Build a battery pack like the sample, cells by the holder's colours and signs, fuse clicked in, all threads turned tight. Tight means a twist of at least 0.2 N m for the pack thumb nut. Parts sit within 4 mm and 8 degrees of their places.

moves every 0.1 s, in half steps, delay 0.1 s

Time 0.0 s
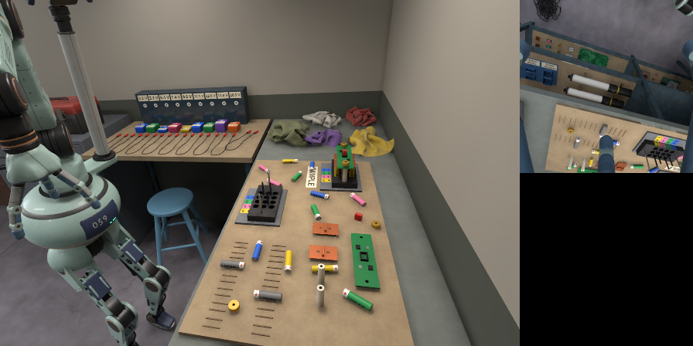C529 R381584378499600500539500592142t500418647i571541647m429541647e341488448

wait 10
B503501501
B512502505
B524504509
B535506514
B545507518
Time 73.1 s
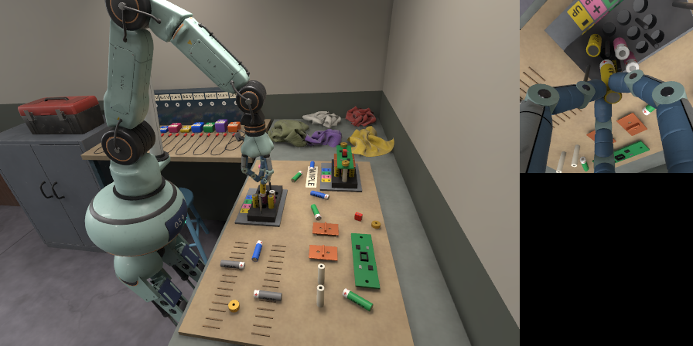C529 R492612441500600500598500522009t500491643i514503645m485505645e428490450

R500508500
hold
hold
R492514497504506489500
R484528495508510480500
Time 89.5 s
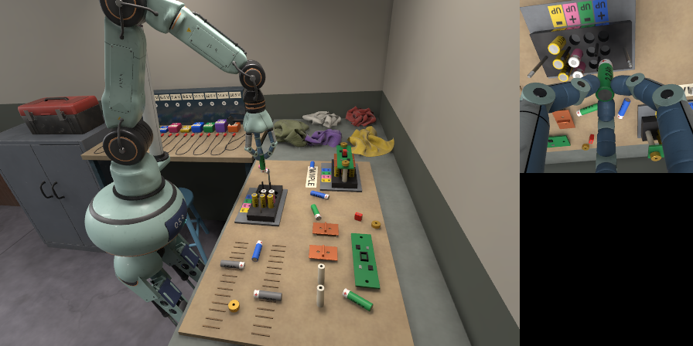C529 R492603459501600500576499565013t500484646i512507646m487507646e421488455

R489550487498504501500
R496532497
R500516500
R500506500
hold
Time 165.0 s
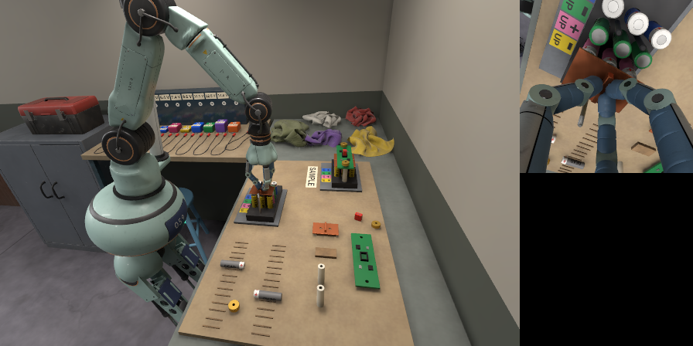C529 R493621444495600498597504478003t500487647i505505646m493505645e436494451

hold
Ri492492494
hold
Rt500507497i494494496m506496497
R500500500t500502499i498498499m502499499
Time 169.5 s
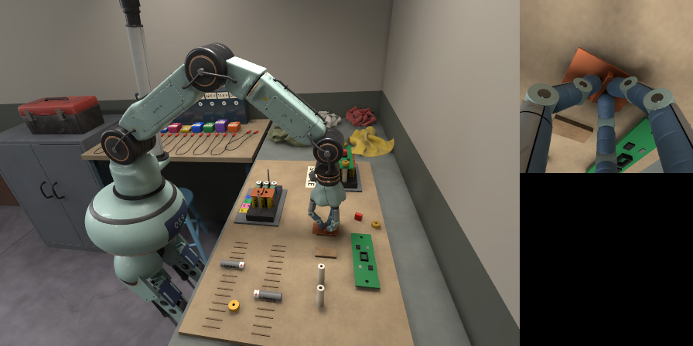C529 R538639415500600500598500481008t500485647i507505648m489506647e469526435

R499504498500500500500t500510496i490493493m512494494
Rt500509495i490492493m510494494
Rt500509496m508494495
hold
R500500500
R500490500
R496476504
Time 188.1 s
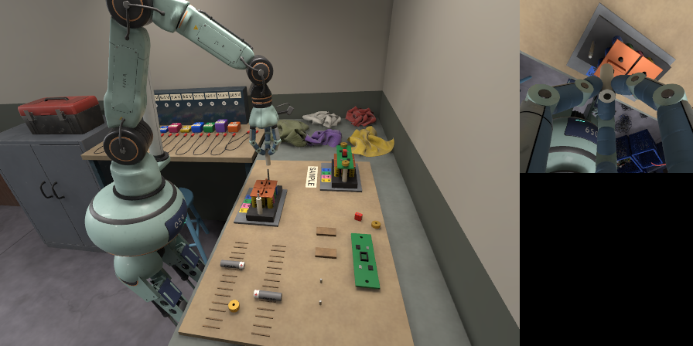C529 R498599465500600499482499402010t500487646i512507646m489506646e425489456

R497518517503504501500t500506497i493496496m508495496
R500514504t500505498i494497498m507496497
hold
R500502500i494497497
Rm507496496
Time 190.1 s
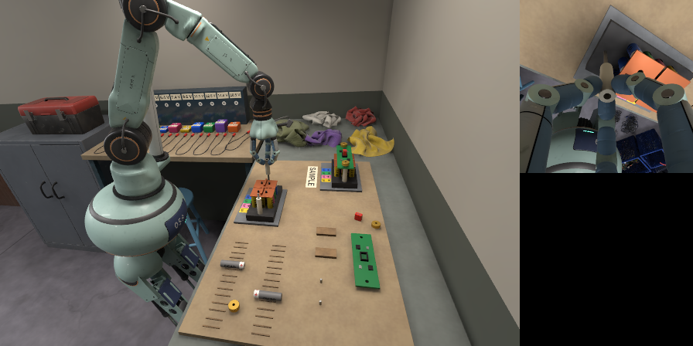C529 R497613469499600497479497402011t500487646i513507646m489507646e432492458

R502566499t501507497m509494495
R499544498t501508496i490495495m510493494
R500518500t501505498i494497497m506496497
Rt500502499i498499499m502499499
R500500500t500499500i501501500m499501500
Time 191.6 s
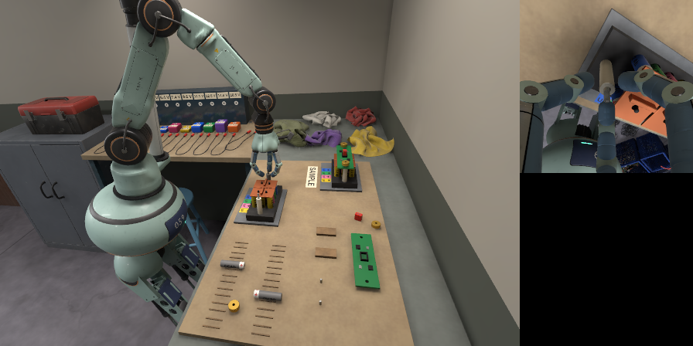C529 R497621469499600497479497402031t500476646i520512646m480512646e439495459

R531462454500524500500t500474500i524514500m476514500
R555490417502544499500m484509500
R571506396502554499500
R573512390500558500500
R571516391500558500500
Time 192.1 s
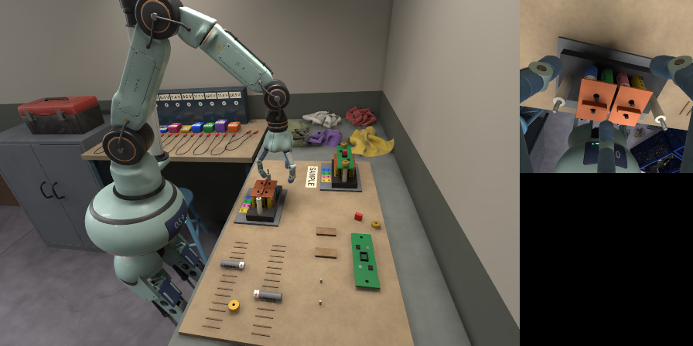C529 R510615450499600498447498415090t500447646i546527646m454527647e441496454

R572518388499558498500
R572520388499558498500
R573522390499558498500
R573524390499558498500
R571524391499558498500
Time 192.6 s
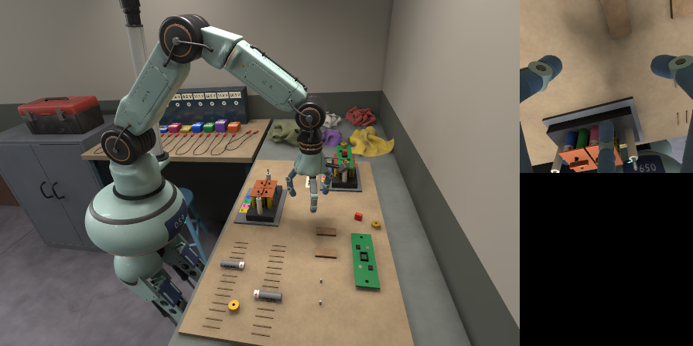C529 R529620420498600500410498456091t500446646i547527646m454527647e457510441

R571526391499558498500
R572530393498558496500
R570534398498556496500
R562536409499550498500
R542538437499534498500
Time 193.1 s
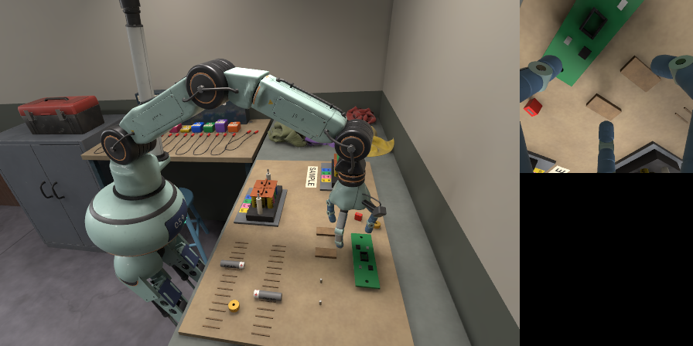C529 R547628391499600501400499508091t500446646i547527646m454527647e471534425

R523538466499520498500
R510526488498510496500
R504518498
hold
hold
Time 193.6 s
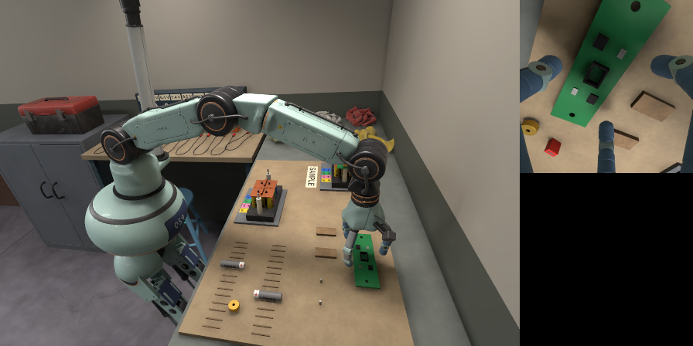C529 R552635384500600500402500522091t500446646i547527646m454527647e475549420

hold
hold
R502524499500498500500
R502546499501496502500
R503540501
R503516501t500505500i495497500m504498500
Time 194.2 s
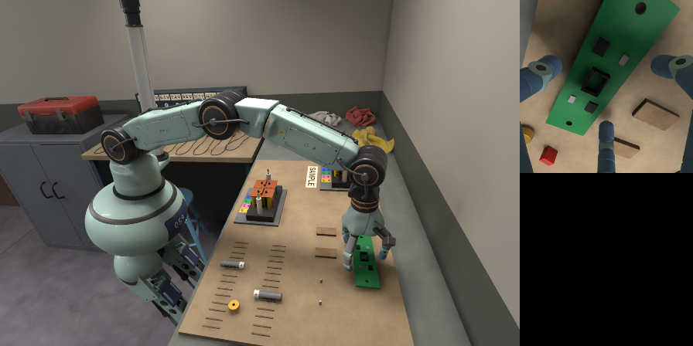C529 R552640384500600500402500520091t500446646i547527646m454527647e476553419

R500504500
Rt500505500m504498500
Rt500505500i495497500m504497500
Rt500505500i495498500m504497500
Rt500505500i495498500m504497500
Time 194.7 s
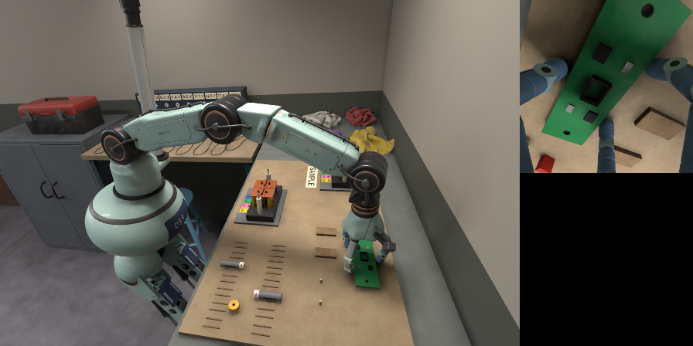C529 R552642384500600500402500520080t500452646i542524646m458525647e477554419

Rt500505500i496498500m504498500
Rt500499500i496497500m504498500
Rt500499500i501500500m504497500
Rm504497500
Rm504497500
Rt500504499i496497499m503498499
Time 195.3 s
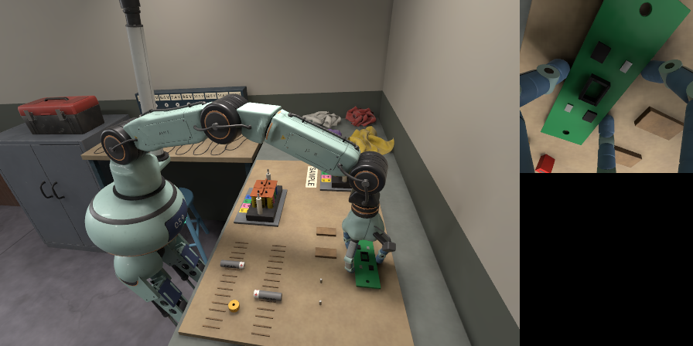C529 R552642384500600500402500520073t500454647i539523646m463521647e477554419

Rt500509499i490494499m508495498
Rt500513498i485491497m513492496
Rm513491497
Rt500515497i489491497m511490497
R500498500i492490498m507491498
R500486500500498500500t500514498i493490498
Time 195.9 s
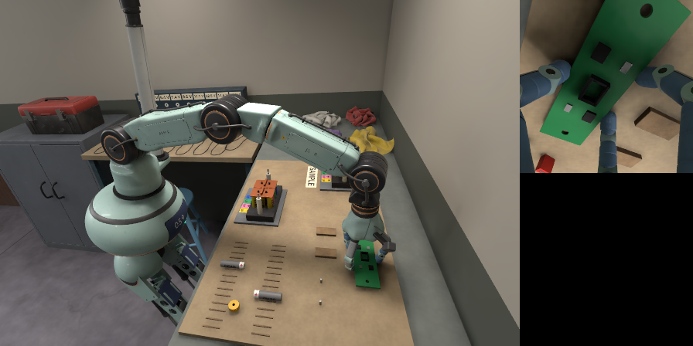C529 R552642384500600500402500520062t500455646i530521645m470520645e477554419

R496470504500488500500i494490498m506490498
R482448522497454499500
R463432543498420501500i494489498m505489498
R446430562500398500500
R435442575500388500500i495489498m504489498
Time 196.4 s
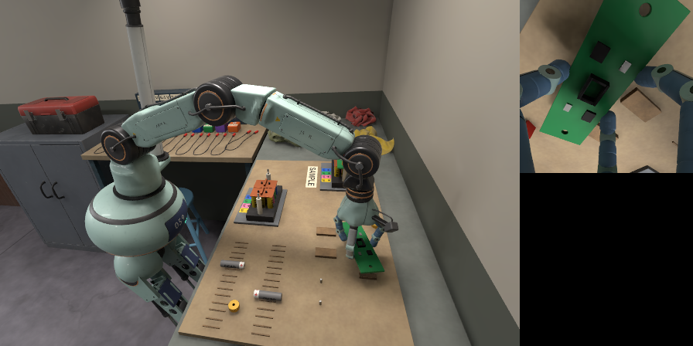C529 R548632389500600499401500487062t500455647i531520646m470519646e473540423

R429450582500386500500
R426456584499386503500
R426462586499386503500t500515497i496489498m504490498
R425466587499384503500
R425470587501384502500
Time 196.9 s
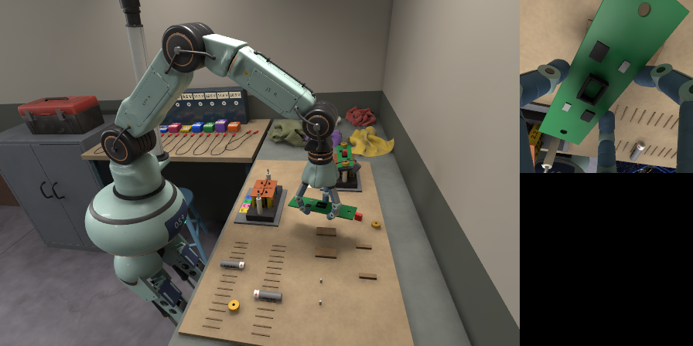C529 R530619411501600499464500407062t500454647i531519646m470518646e458512436

R424472589501384502500i497489498m503490498
R424476589501384502500
R424480589499386503500
R426484588499386503500
R430490584501392502500
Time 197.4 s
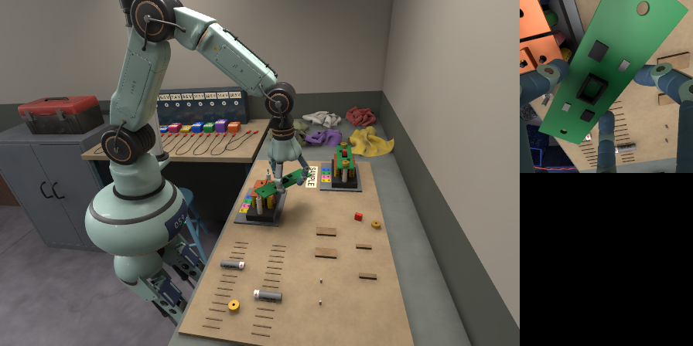C529 R509612435501600499566499425062t500453647i531518646m469518646e440496448

R448504562502422504500
R469516536501452502500
R488520517501478502500
R498516505501494502500
hold
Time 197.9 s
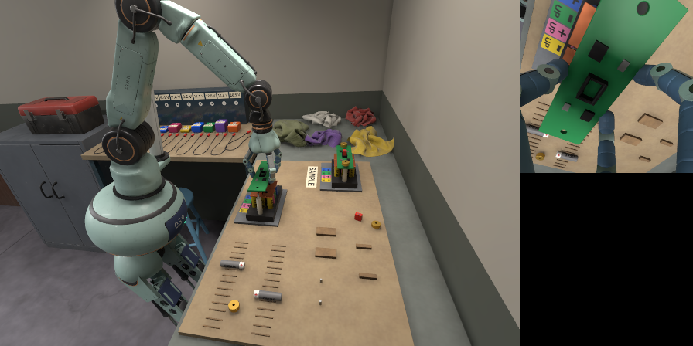C529 R497613449500600500598499478062t500453647i531518646m469518646e432492452

hold
hold
R500500500
hold
R497504504
R496508506
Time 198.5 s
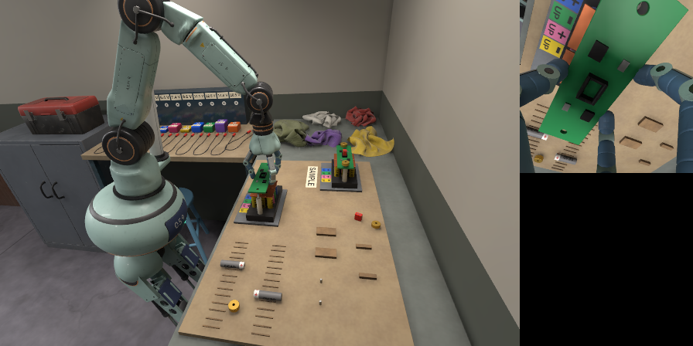C529 R497614449500600500598500479062t500453647i531518646m469518646e433492452

R497512504
R498514501500498500500
R500514500
R500512500
R500510500
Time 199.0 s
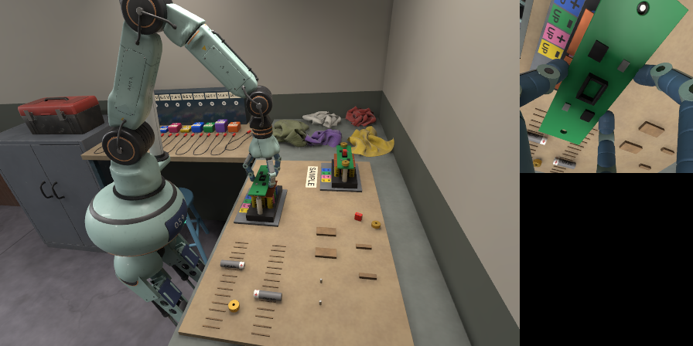C529 R496618450500600500598500479062t500453647i531518646m469518646e435493452

R500508500
hold
hold
hold
R498508501
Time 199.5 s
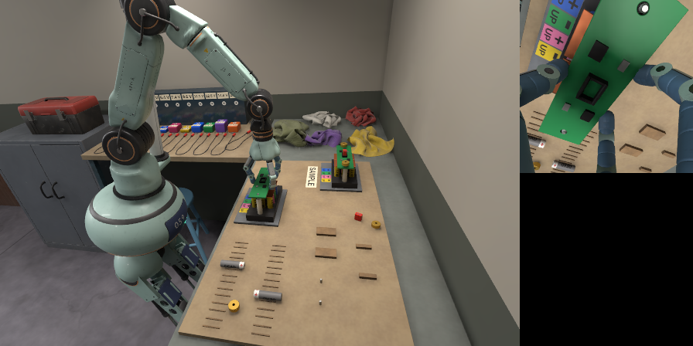C529 R496619450500600500598500479062t500453647i531518646m469518646e436494452

R500516500
R500514500
R500508500t500512498i496494499m503494499
Rt500504500i499497500m501498500
Rt500499500i501500500m499500500
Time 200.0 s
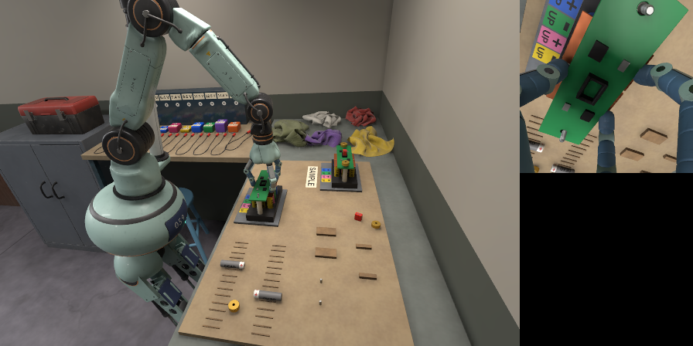C529 R496622450500600500598500479063t500453647i531519646m469518646e438495452

R500500500t500497500i503501500m497501500
Rt500495500i505502500m495502500
Rt500494500i511506500m488506500
Rt500496500i511505500m489506500
Rt500502499i507503500m493504500
R500498500t500505500i502501500
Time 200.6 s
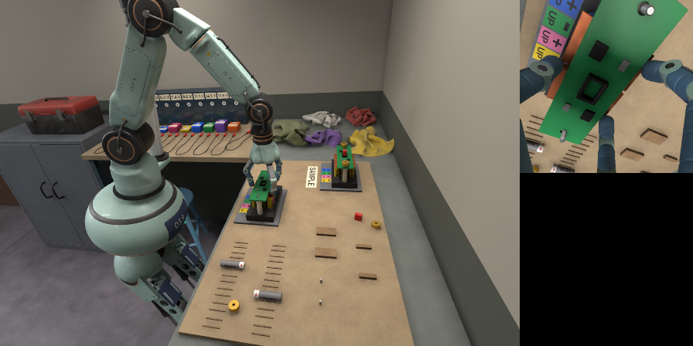C529 R496622450500600500598500479084t500446647i542524646m459524646e438495452

R500488500t500504500
R502474499t500505500i495497500m505497500
R515462495500504500500t500512500i490494500m510494500
R534456488500510500500t500512500i490494500m510494500
R570470474500518500500t500512500i490494500m510494500
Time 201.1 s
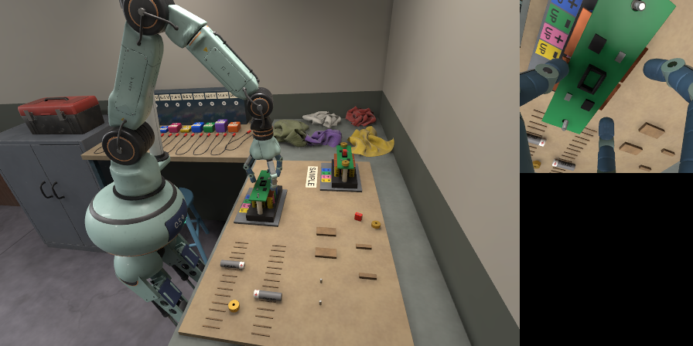C529 R498617449500600500598500478073t500455647i539522646m461522646e435493452

R602488463500526500500t500512500i490494500m510494500
R619500456500530500500t500512500i490494500m510494500
R623506455500532500500t500512500i490494500m510494500
R622512453499532498500t500506500i494497500m508495500
R621518456499530498500t500505500i496498500m504498500
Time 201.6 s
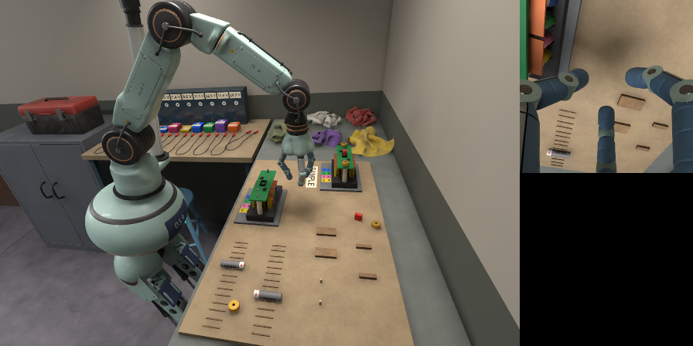C529 R524613440499600500590501456038t500474647i524514647m476514646e451504448

R619526456499530498500t500502500m501500500
R617536457499532498500t500505498i494497498m504498498
R606550461499530498500t500501500i498499500m502499500
R587562468499526498500t500504498i496497498m504497498
R555560480500520496500t500507498i492495497m508495497
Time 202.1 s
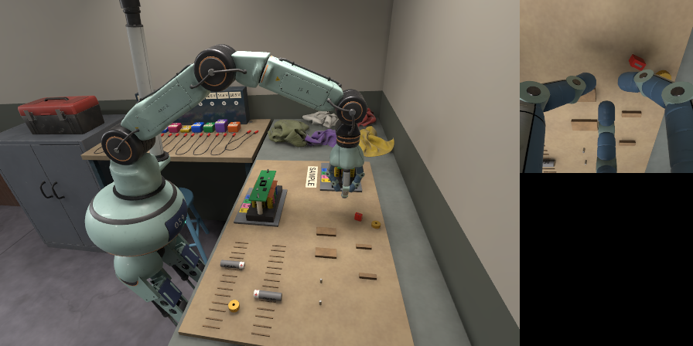C529 R555622428498600500573501432024t500480646i518510646m482511645e474532442

R525552492500512496500t500499501i501500501m499500501
R508534498
R503520501
hold
R500502500t500499500
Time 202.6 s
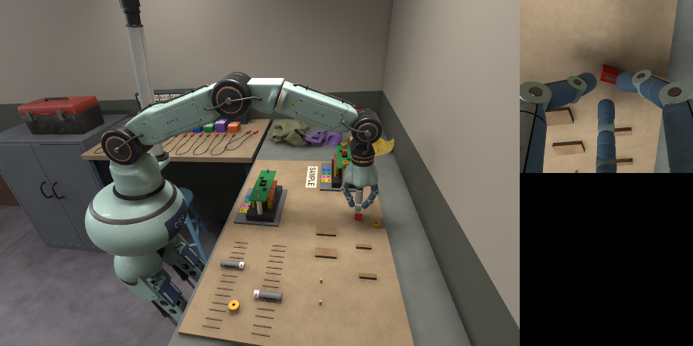C529 R563634425500600500566500425024t500480647i518510647m482510646e480546440

hold
hold
R500502500500488500500
R499504503500476500500
R499506503500474500500
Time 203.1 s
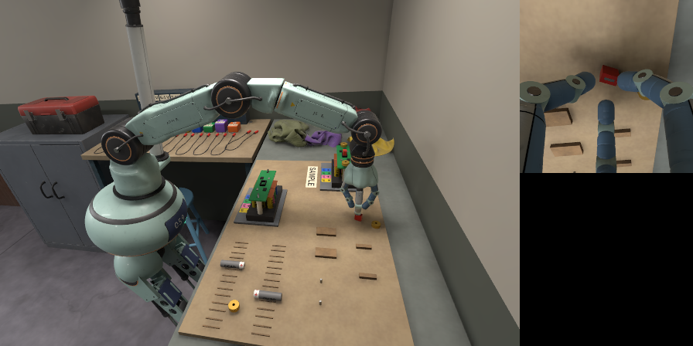C529 R563634425500600500569500427025t500479647i518510647m482510646e480546440

R499508503498476501500
R498522501498484501500
R500534500500494500500
R500530500
R500516500t500505500i495498500m504498500
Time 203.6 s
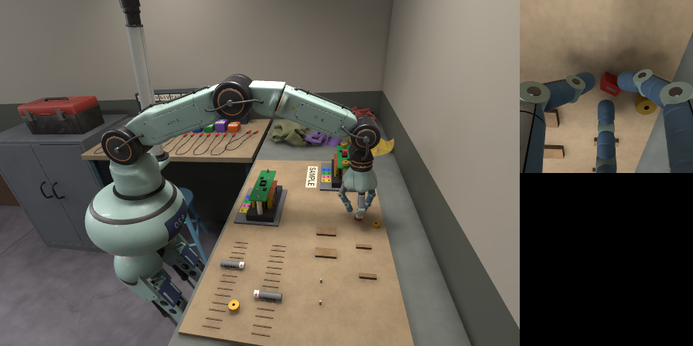C529 R562638426500600500580500440025t500479647i518510647m482510646e481548441

hold
Rt500506500i495497500m504498500
R500500500t500506500i495497500m504498500
Rt500505500i495497500m504498500
Rm504498500
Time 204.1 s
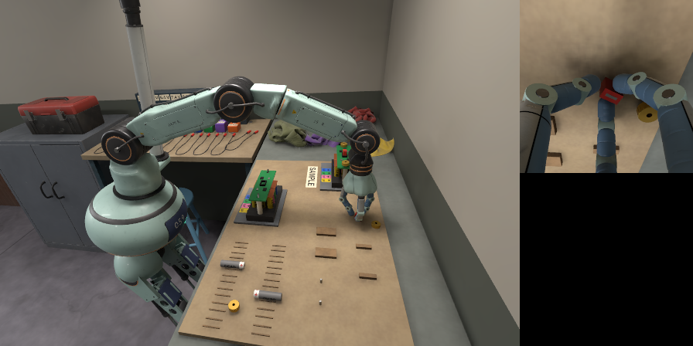C529 R562640426500600500580500440014t500486647i513508647m486508647e481549441

Rt500502498i495497497m504498498
Rt500506496i491495494m509495495
Rt500508495i488494492m511494493
Rt500509495i487494492m512494492
R500498500t500508496m513494493
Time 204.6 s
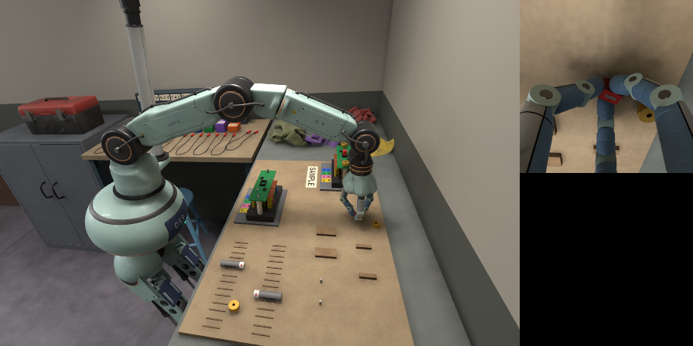C529 R562641426500600500580500440008t500489646i511506646m488506646e481549441

R500488500
R495474503500504500500
R470460512500516500500
R440448523500530500500m513494493
R415442531501542502500
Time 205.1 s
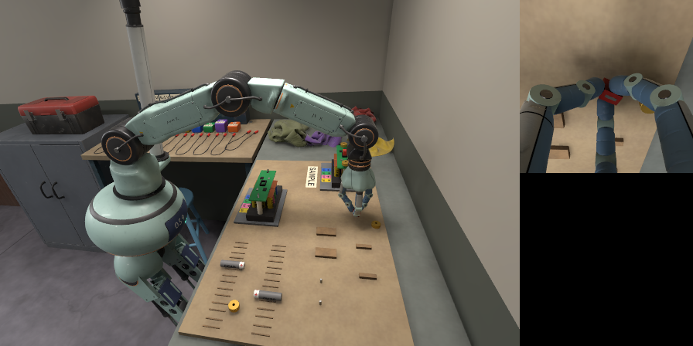C529 R560636427500600500577500436008t500489645i511506646m488506646e479542441

R398442537501550502500
R393446540501552502500
R389446542501552502500t500503498i487496493
R391450541501552502500t500502499i486497493m514497492
R391452541501552502500m515498492
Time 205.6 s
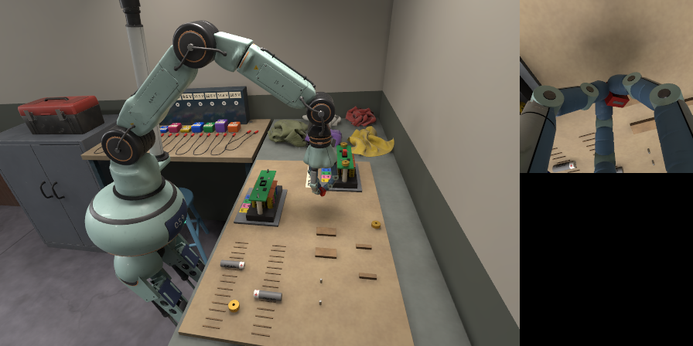C529 R533620437501600500541499409003t500495643i511504645m488504645e459511447

R387454543501552502500t500500501i485498493
R389456542501550502500
R394462539501548502500
R404472536502544504500t500501499
R432492525502532504500m515499493
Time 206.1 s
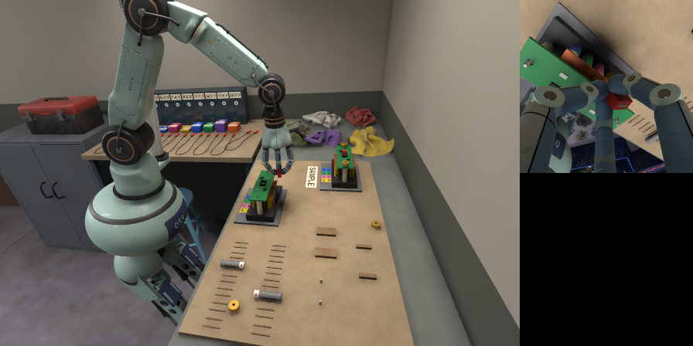C529 R504608448501600499495499400004t500494644i511504645m489504645e433493452

R462510514501518502500
R486518507501508502500t500499500i484499493
R496516502t500496502i489501496m511501496
R500508500i488501495
Rt500500501i493498497m506499498
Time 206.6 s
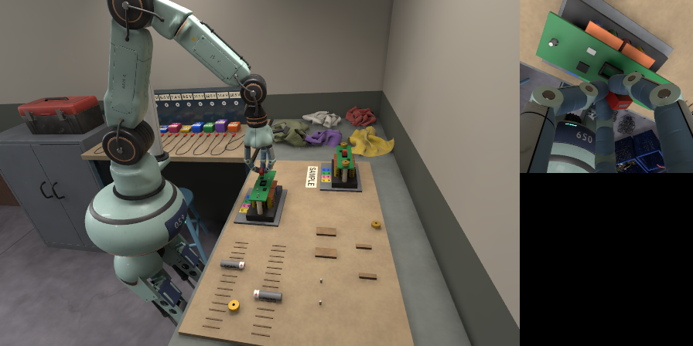C529 R493610452500600500479500402006t500492644i511504646m489505645e427490453

Rt500503499i492497496m507497497
Rt500504498i490496495m509496495
Rt500504497i488496494m511496494
hold
Rt500502499i489497494m510498495
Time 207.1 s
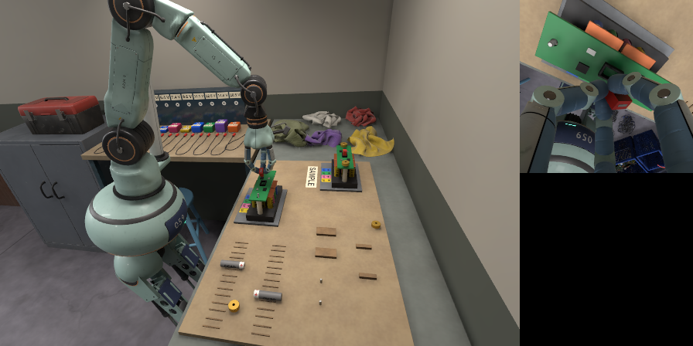C529 R493610452500600500479500402004t500494644i511503646m488504645e427490453

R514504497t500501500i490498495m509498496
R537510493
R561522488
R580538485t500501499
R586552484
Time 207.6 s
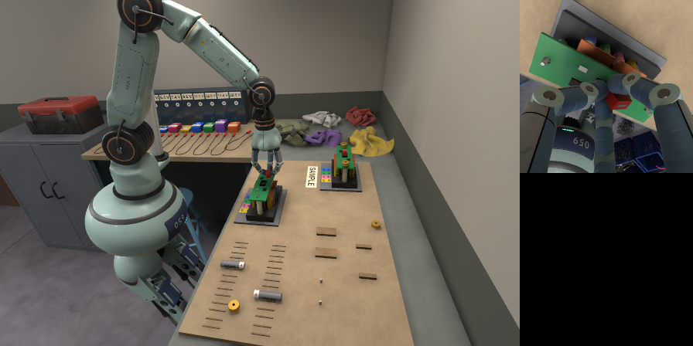C529 R501612451500600500479500402004t500494644i511503645m488504645e434493453

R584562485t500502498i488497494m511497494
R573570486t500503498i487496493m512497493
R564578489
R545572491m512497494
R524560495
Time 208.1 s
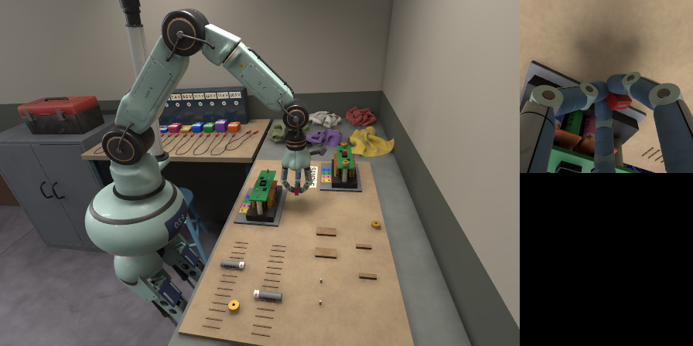C529 R521630447499600500479500402004t500494643i511503645m488503645e457509450

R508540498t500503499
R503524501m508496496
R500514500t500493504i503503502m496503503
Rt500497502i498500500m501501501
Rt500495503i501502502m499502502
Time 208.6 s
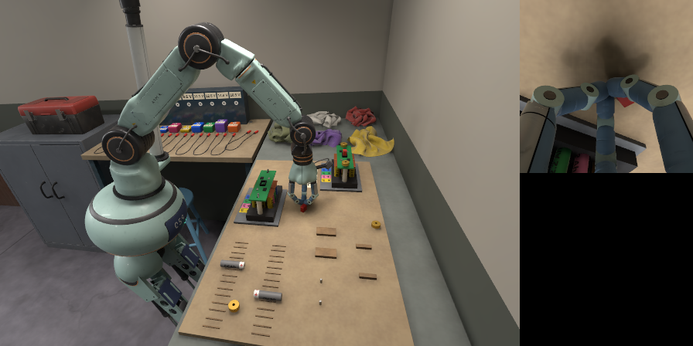C529 R525640446500600500479500402000t500494643i508503644m491504644e463515450

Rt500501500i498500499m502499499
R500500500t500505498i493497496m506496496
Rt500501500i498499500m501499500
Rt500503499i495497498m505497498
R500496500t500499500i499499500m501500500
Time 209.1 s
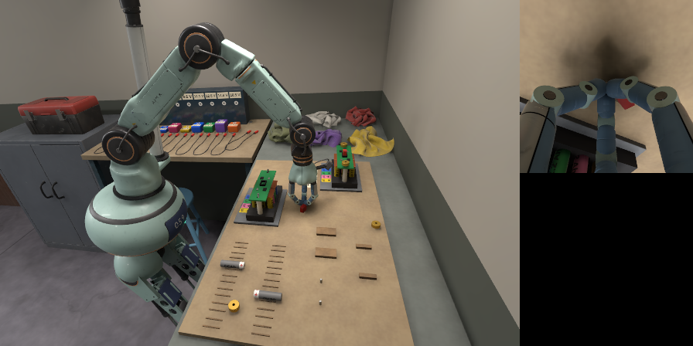C529 R525640446500600500479500402001t500492645i507504645m492504645e463515450

R500486500t500497502i503502502m498501502
R499476498500514500500t500485501i513508502m487508502
R498470492500536500500
R496474484500552500500t500490500
R497488477500560500500
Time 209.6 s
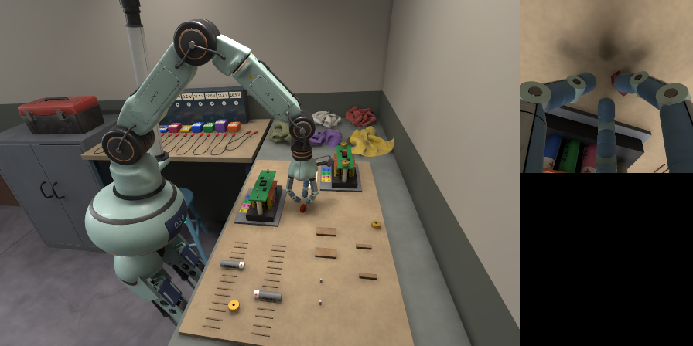C529 R525635445500600500462500408024t500479646i517510647m483510646e461513450

R497500477500552500500
R498502483500536500500
R498502492500520500500
hold
hold
